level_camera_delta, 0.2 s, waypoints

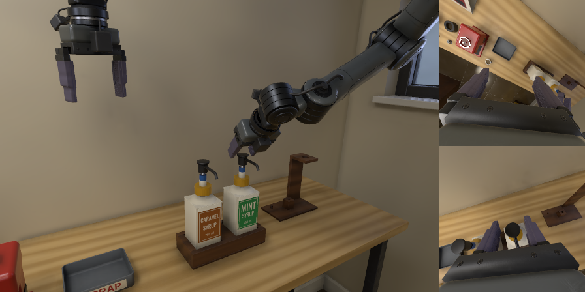R 66 216 722, -28 69 66, 92 0 39, 52. L -244 55 571, 0 100 4, 62 -2 78, 94. Base. Camera 485, 0 27 96, 100 -2 0

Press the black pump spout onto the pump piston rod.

R500500500 L500500500 B500500500
